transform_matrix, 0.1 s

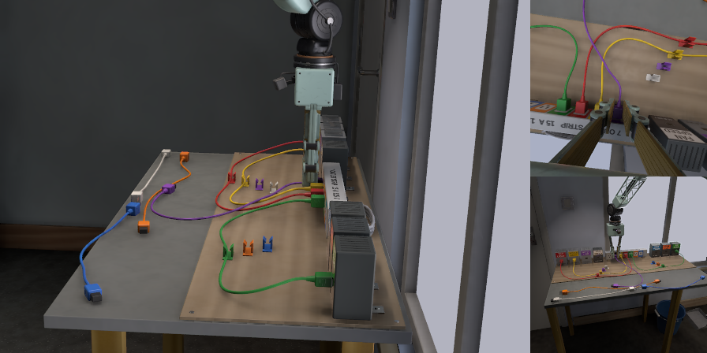R 846 504 876, 0 0 -100, -2 100 0, 21. Base. Camera 821 -1159 1330, -4 96 -27, 100 5 3
matrix: -1.000 -0.017 0.003 0.846 -0.017 1.000 -0.001 0.504 -0.003 -0.001 -1.000 0.876; gripper: 0.021
base: 0.000 0.000 0.000

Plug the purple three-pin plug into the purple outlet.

matrix: -1.000 -0.008 -0.010 0.846 -0.008 1.000 0.000 0.503 0.010 0.000 -1.000 0.875; gripper: 0.031
